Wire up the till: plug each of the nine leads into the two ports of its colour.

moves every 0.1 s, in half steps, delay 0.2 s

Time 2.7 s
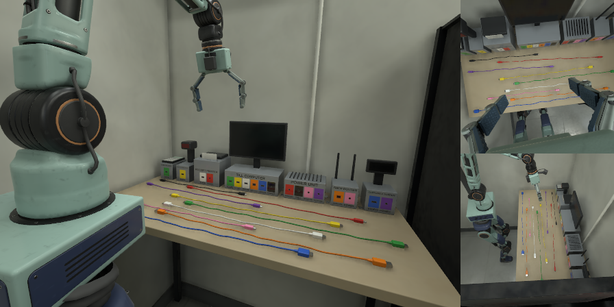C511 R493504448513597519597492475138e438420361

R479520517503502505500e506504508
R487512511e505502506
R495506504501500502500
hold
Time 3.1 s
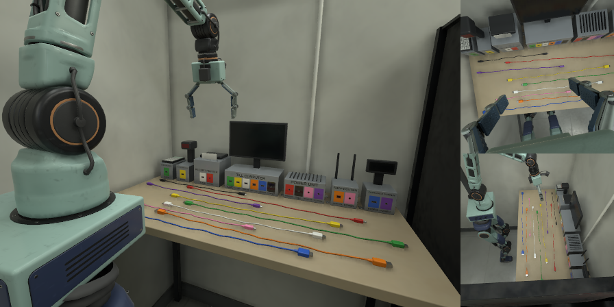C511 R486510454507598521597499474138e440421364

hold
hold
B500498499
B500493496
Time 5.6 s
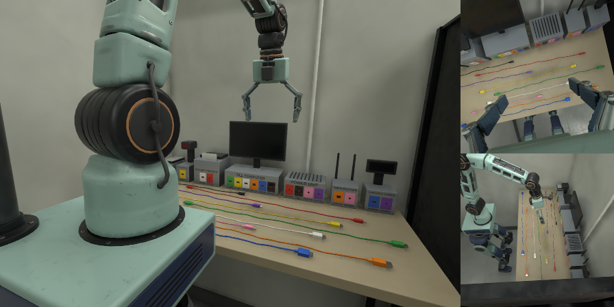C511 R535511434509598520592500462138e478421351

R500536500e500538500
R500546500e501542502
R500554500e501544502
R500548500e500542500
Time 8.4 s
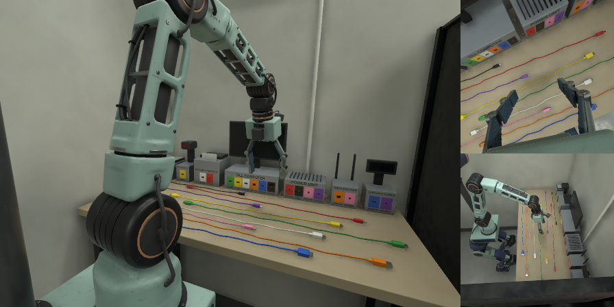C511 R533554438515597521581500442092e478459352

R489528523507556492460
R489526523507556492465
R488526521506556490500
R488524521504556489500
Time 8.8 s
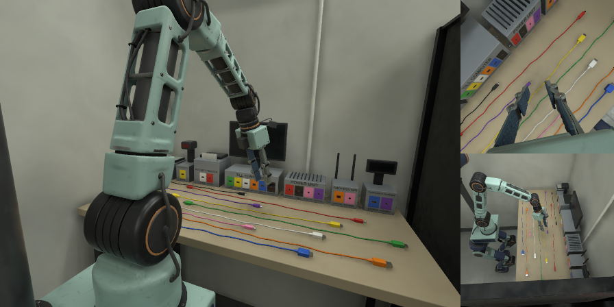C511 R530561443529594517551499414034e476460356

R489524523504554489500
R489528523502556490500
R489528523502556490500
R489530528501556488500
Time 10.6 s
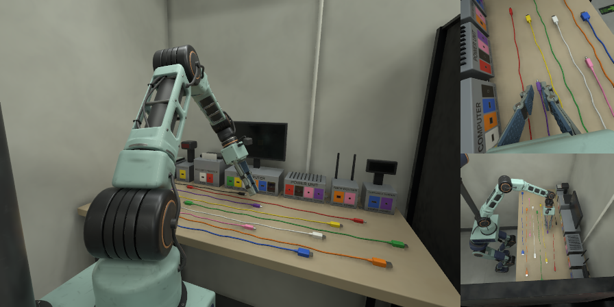C511 R524577456545587479457500410021e471479394

R509540496
R507536497
R505528497
R503520496
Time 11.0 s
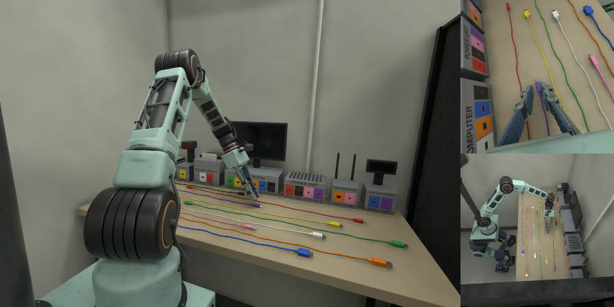C511 R525583456545587478457500410021e471481396

R502512499
R500506500
hold
hold
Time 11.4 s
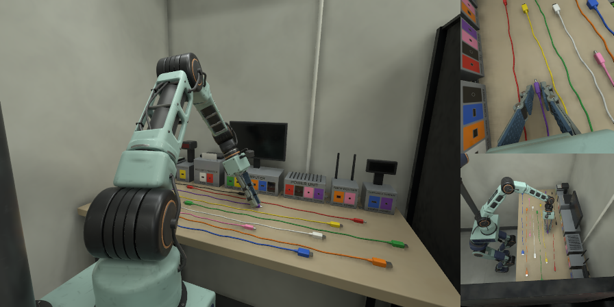C511 R526588455545587478457500410021e471483398

R500500500500500500479
hold
hold
hold
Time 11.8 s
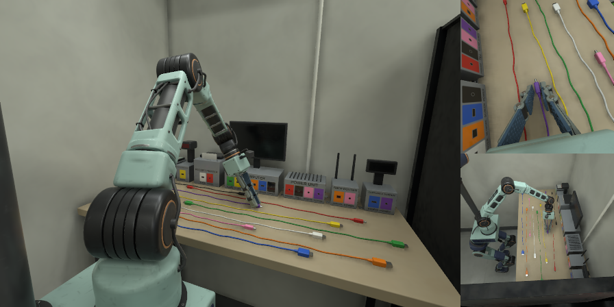C511 R526588455545587478457500410015e471483398

hold
hold
hold
hold
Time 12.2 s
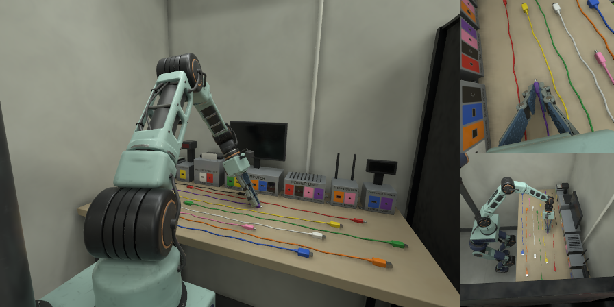C511 R526588455545587478457500410011e471483398

R500486500
R502470499500498500500
R510446497500490500500
R526432494500480500500
R554442487500470500500
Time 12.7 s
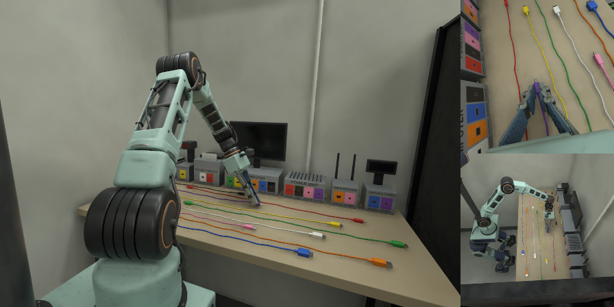C511 R526585455545587479457500410011e471482396

R581464483500460500500
R591482481499454498500
R589488481499450498500
R584492481500450500500
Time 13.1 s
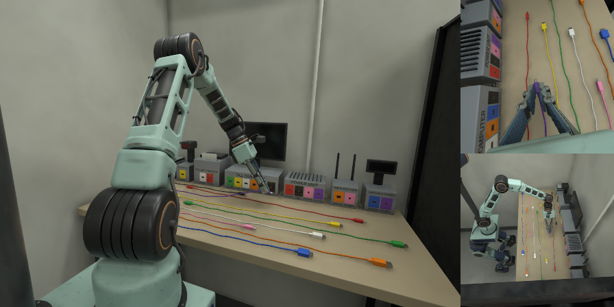C511 R537573453548587489478500402011e475474387

R581492483500450500500
R581496483500448500500
R579498484501448502500
R581500483500448500500
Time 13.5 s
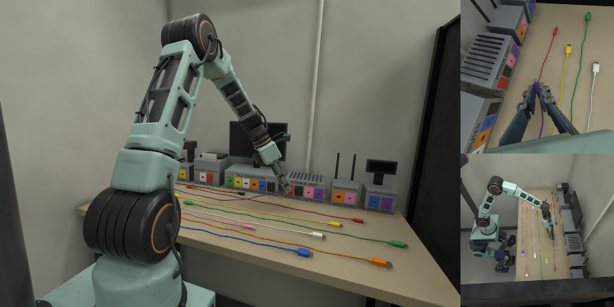C511 R556571449549587507515500401011e482469377

R581500483500448500500
R583502482500448500500
R587502482500448500500
R591504482500448500500
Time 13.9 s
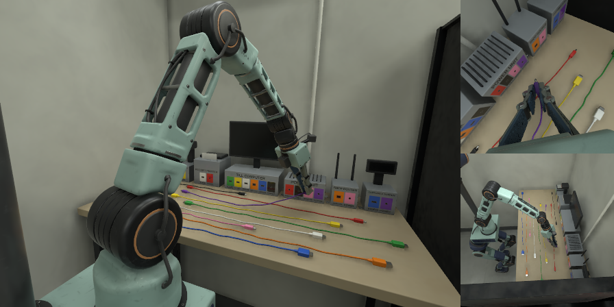C511 R573571445543587525551500414011e494468368

R596504482500450500500e611546440
R598504482502452499500e610560442
R601502480502456499500
R590502483502468499500
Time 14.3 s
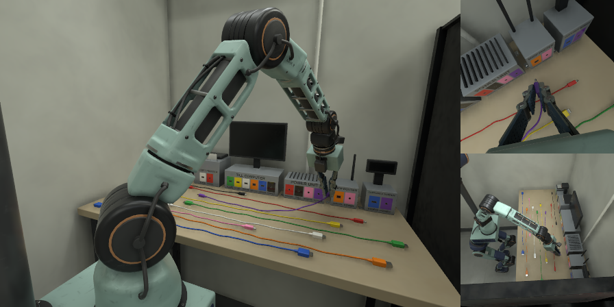C511 R592571442530587539579500439011e516475357

R574502488502480499500
R552502493499490498500
R533502495
R513500498
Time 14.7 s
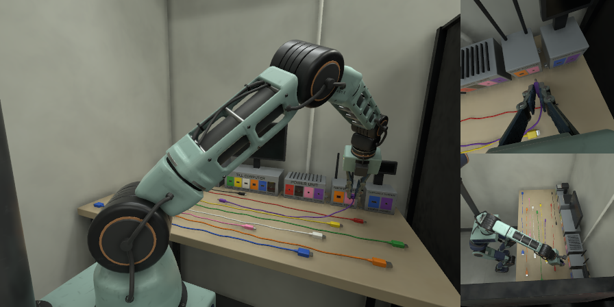C511 R612572438519587546592501461011e534489350

hold
hold
hold
hold
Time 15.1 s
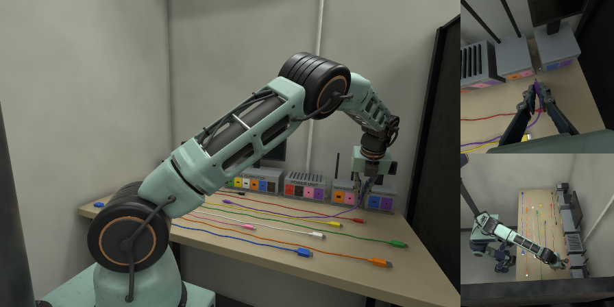C511 R616572437519587546592500462011e536492351

B500496500
B500488500
B500480500
R504502498 B500474500
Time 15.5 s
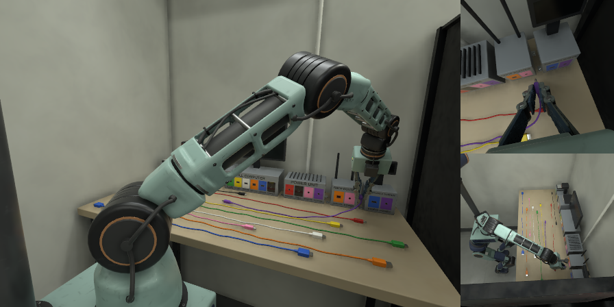C511 R617572437519587546592500462011e536492351

B500470500
B500469500
R500500500 B500471500
B500475500
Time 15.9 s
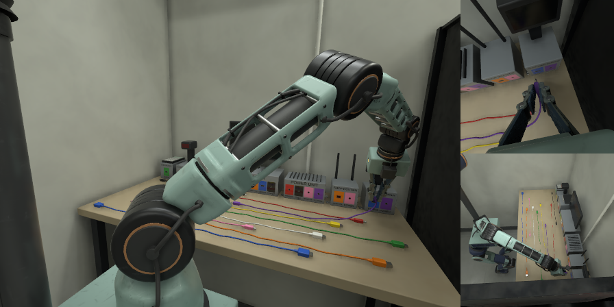C511 R628572432519587546592500462011e546493347

B500481500
B500490500
hold
hold
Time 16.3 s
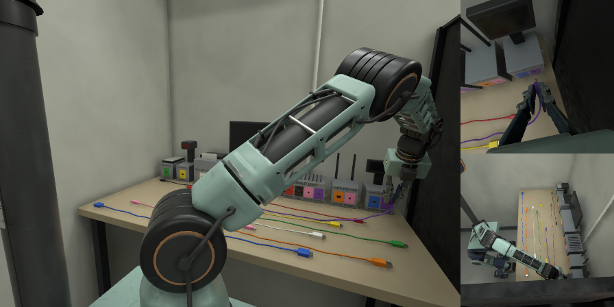C511 R637572428519587546592500462011e556493343

hold
hold
hold
R503510505
R506522513
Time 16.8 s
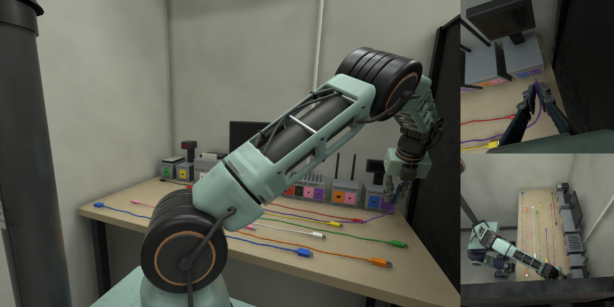C511 R637572429519587546592500462011e557492343

R510532522
R515534526
R512522525
R510510520
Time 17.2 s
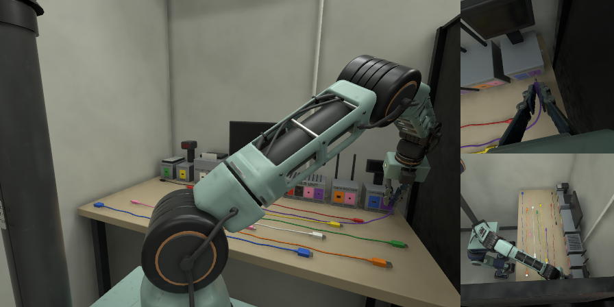C511 R638576431519587546592500462011e559496345

R505500515
R505500515
R507498519504502498500
R508500521
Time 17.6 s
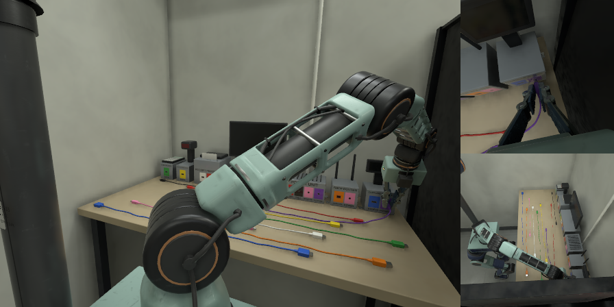C511 R640579435519587545592500462011e561501349

R507500523505500497500
R509500527
R506498522
hold
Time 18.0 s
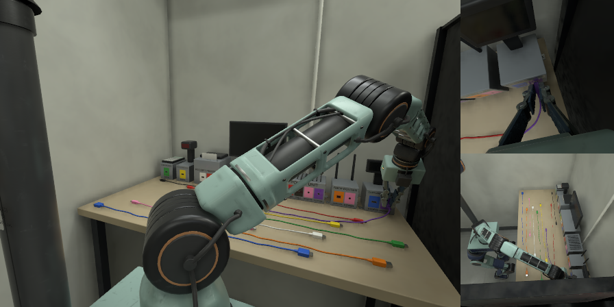C511 R641579437519587546592500461011e561502351

hold
R503500512
R502500504503500496500
R500500500502500499500
R499500498500500500500
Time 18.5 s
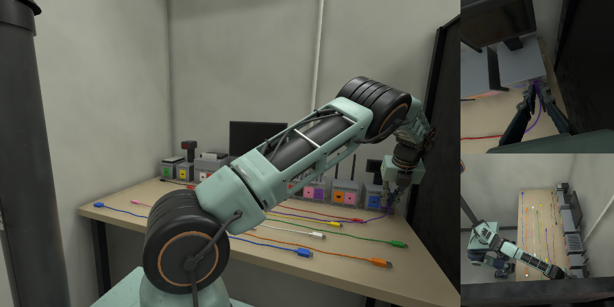C511 R641579437519587546592500461011e561502350

R499500498
hold
hold
R499500498500500500510
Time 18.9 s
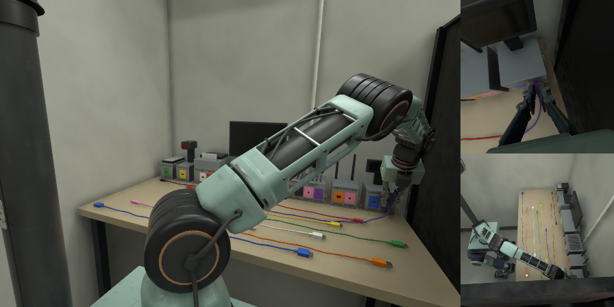C511 R641579437520586546592500461011e561501350

R499500498500500500508
hold
hold
R501500502
hold
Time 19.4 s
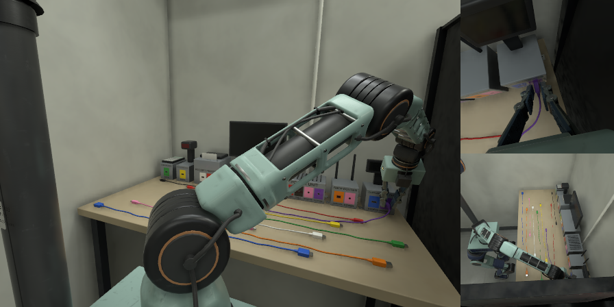C511 R641579437520586546592500461019e561501350

hold
hold
R497488495
R493474490
R475456485500494500500
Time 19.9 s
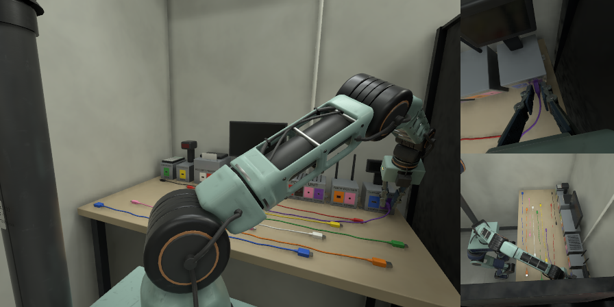C511 R641579437520586546592500461019e561501350

R451448486498488501500
R421462494498480501500
R399486507501470502500
R391500513501464502500
